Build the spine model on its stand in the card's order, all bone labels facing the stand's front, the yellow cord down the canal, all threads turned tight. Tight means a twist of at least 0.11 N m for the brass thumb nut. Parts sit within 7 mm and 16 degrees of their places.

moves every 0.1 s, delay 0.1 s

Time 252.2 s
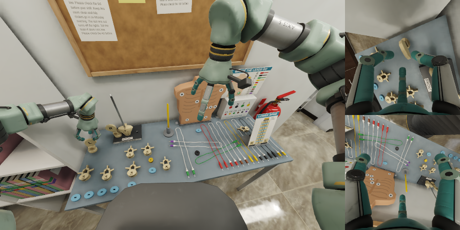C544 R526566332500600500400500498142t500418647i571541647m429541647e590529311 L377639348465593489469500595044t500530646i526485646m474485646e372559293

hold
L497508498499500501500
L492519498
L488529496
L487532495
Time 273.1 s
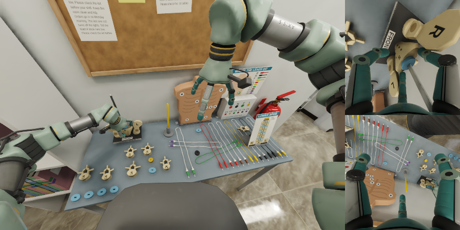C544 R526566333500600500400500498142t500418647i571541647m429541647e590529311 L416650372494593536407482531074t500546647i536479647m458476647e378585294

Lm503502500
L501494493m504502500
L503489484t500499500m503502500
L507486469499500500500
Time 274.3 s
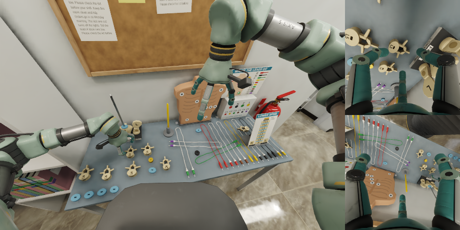C544 R526566333500600500400500498142t500418647i571541647m429541647e590529311 L427652338498599513407493537069t500543647i537479647m463479647e372582289

L527518434
L524516440496502499500
L521514448
L516510461
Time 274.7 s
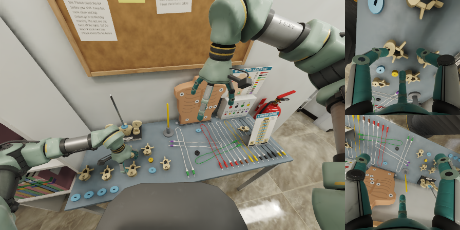C544 R526566333500600500400500498142t500418647i571541647m429541647e590529311 L435658317500600501409499541069t500543647i537479647m463479647e373588287

L510506476
hold
hold
hold
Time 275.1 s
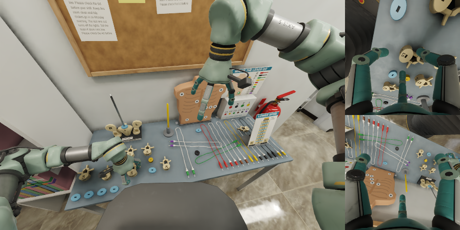C544 R526566333500600500400500498142t500418647i571541647m429541647e590529311 L439661308500600501409500541069t500543647i537479647m463479647e373591285

hold
L500511500500501500500
L500522501
L501527501500501501500
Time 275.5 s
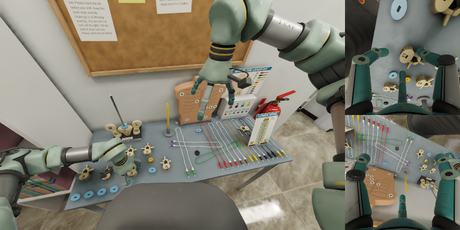C544 R526566333500600500400500498142t500418647i571541647m429541647e590529311 L439662308500600500409500541069t500543647i537479647m463479647e373592285

L501523500
L501516497
L501512494500500500500
hold
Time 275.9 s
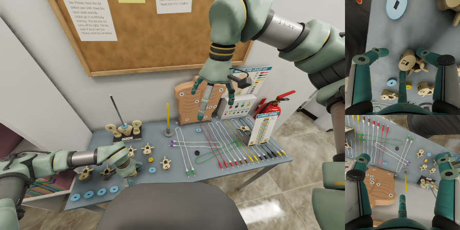C544 R526566333500600500400500498142t500418647i571541647m429541647e590529311 L439670308500600500409500542069t500543647i537479647m463479647e375596284

hold
L500500498
hold
L500499499
hold
Lt500495500i496503500m504502500
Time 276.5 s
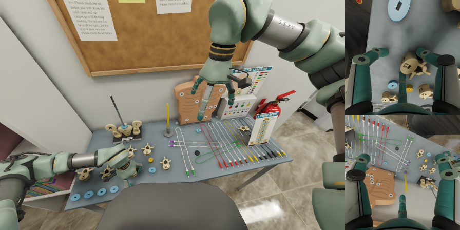C544 R526566333500600500400500498142t500418647i571541647m429541647e590529311 L439671307500600500409500542069t500543647i537479647m463479647e375597283

hold
Lt500495500i496503500m505502500
Lt500494500i495502500m505503500
Lt500494500i495502500
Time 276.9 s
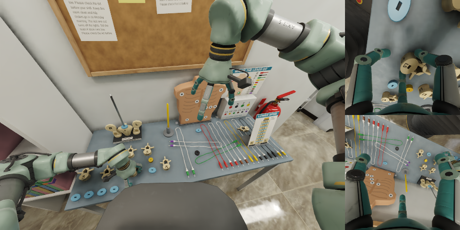C544 R526566333500600500400500498142t500418647i571541647m429541647e590529311 L439671307500600500409500542060t500538647i533481647m467481647e375597283

Lt500496499i495503499m505503499
Lt500487496i484509494m517511494
Lt500479492i476514488m527517487
L500492500t500481493i481511491m523516489
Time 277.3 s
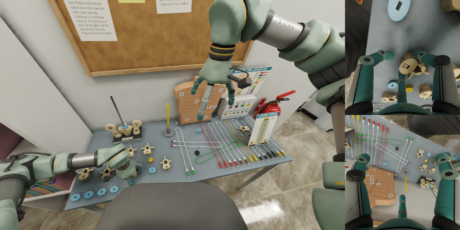C544 R526566333500600500400500498142t500418647i571541647m429541647e590529311 L439671307500600500409500542046t500534646i522487644m472480646e375597283

L500479500t500482494i491505497m517518492e498486507
L498460505t500487496i503498503m506519496
L495442511t500490498i507495505m502517499
L493429517501499500500t500493499i509494505m500514499
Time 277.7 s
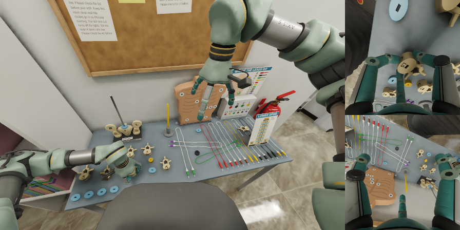C544 R526566333500600500400500498142t500418647i571541647m429541647e590529311 L439665308500600500409500542038t500533646i513492641m476479645e374594285

L491422520t500494499i509495504m500511499
L490420521502499501500t500494499i507497502m502508499
L490419522502498501500t500495499i505498501m502506499
L489419523502498501500t500496499i504498501m503505499
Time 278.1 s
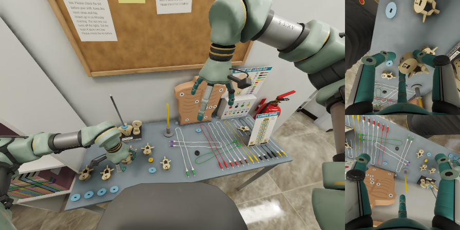C544 R526566333500600500400500498142t500418647i571541647m429541647e590529311 L436641314500600502409499541048t500535647i523487645m470481647e371581288

L489419524502497500500i503498501m503504499
L489419525502498500500
L489420526503497500500m504505498
L488422530t500495499i499501499m505506498
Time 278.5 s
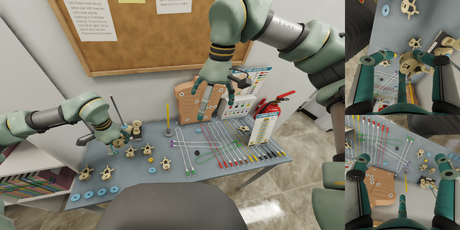C544 R526566333500600500400500498142t500418647i571541647m429541647e590529311 L432616322499600504408498538051t500535647i526485646m469481647e369566290

L487424534503497501500t500494499i498501499m506507498
L486428540502497501500t500493498i497502499m507507498
L484432546i497502499m508508497
L483438553501497500500m507508497
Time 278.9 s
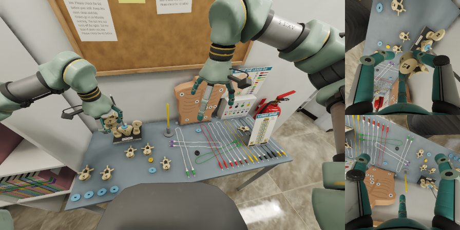C544 R526566333500600500400500498142t500418647i571541647m429541647e590529311 L428593334499600507407496535049t500534647i524486645m470481647e371552292

L481445560t500494499i499500500m506508498
L480455565501498500500t500495499i501499501m505507499
L478465569m504507499
L479476566i502499501
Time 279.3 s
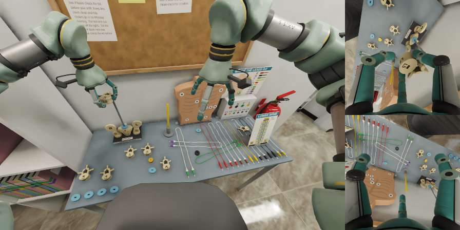C544 R526566333500600500400500498142t500418647i571541647m429541647e590529311 L422576353499600507406497533048t500534647i523487645m470481647e377539297

L482485558501499501500t500496499i502499500m503506499
L487492543i503498500m503505499
Lt500497499m503504499
L497498510
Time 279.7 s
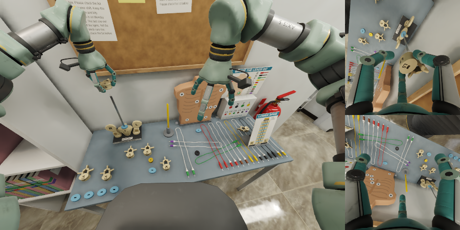C544 R526566332500600500400500498142t500418647i571541647m429541647e590529311 L416571371499600506405497533050t500534647i525485646m469481647e389532304

Lt500495499i498501500m506507498
L500499499t500492498i495503499m509509497
Lt500490497i493504498m511510496
L501499499501500500500t500491497i495503498m509509496
